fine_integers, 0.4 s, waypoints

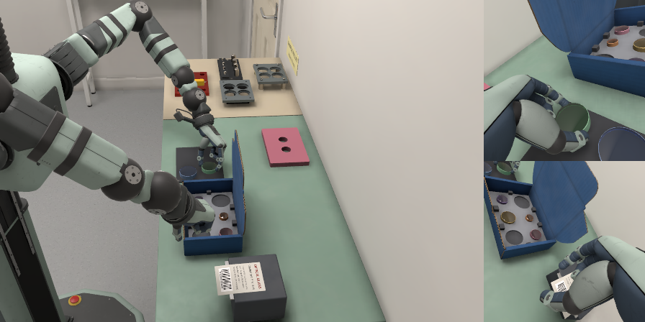R 487 -156 187, -20 5 -98, 67 73 -10, 22, tips 13 15 104, 13 63 105, 6 37 63, -9 34 55. L 442 252 35, -13 -49 -86, -96 27 -1, 25, tips 13 -14 104, 12 -66 105, 5 -37 55, -9 -34 50. Base. Camera 666 -789 878, -10 78 -61, 99 15 3
48748,-15555,18670,-10791,-27360,412,2234,1290,1490,10405,1306,6310,10492,573,3658,6254,-870,3356,5517,44234,25168,3480,16223,-21413,4537,2542,1257,-1354,10430,1230,-6609,10527,511,-3703,5537,-867,-3446,4983,0,0,0

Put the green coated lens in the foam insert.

48732,-15638,18668,-10660,-27367,456,2220,1286,1487,10401,1306,6234,10523,574,3659,6265,-868,3357,5597,44770,20191,9430,16128,-21512,4449,979,1284,-1988,10354,1282,-6021,10470,508,-3697,5584,-866,-3462,4987,4,6,0
